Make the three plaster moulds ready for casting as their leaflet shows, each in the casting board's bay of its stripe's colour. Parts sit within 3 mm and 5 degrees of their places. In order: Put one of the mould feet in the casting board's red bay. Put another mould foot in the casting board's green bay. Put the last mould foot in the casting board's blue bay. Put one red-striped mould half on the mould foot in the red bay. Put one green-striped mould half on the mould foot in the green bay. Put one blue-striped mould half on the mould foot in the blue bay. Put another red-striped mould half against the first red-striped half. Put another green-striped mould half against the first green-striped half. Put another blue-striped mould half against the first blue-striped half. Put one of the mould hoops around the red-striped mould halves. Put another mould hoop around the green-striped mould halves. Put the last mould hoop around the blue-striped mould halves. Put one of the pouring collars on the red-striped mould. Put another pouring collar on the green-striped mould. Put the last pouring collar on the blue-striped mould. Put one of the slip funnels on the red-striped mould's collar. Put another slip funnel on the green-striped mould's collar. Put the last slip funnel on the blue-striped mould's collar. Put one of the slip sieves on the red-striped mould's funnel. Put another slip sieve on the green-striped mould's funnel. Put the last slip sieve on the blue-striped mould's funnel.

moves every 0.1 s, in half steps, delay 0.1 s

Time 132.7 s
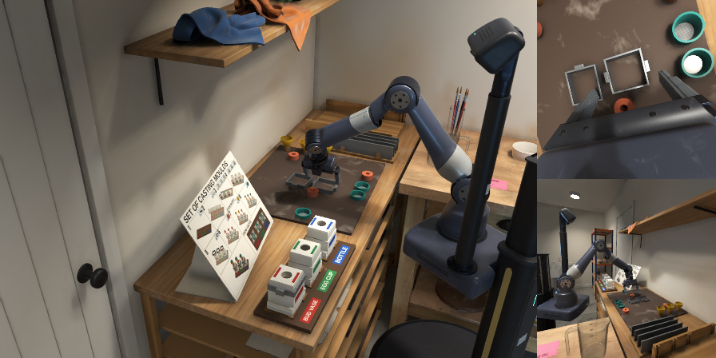C531 R551753673520588542591500458110e601649622

hold
hold
R502498500
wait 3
R503498497
hold
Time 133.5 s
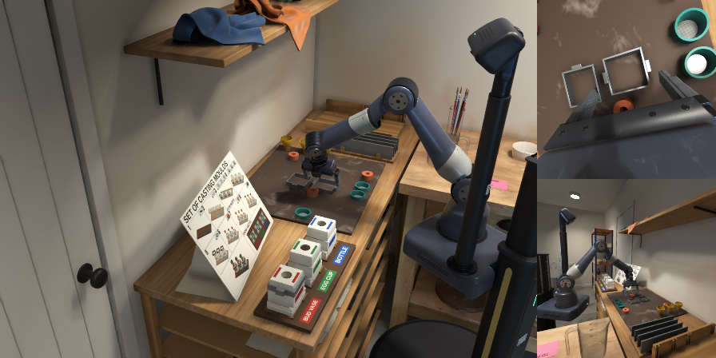C531 R551754672520588543591500458110e601650622

hold
hold
R505512503500502500491
R507526505
R507536503
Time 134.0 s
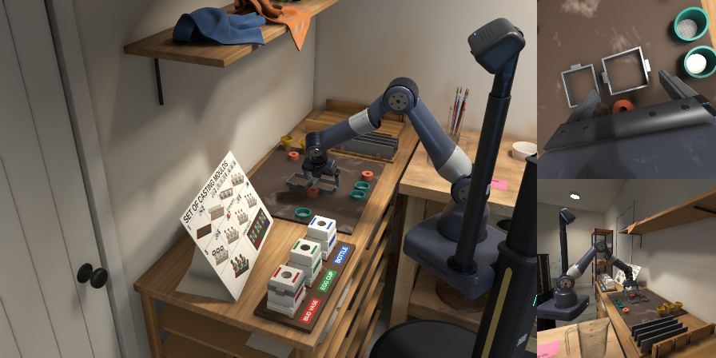C531 R551756673520588542591500458103e599651623

R504536501
R502528500
R502514500
hold
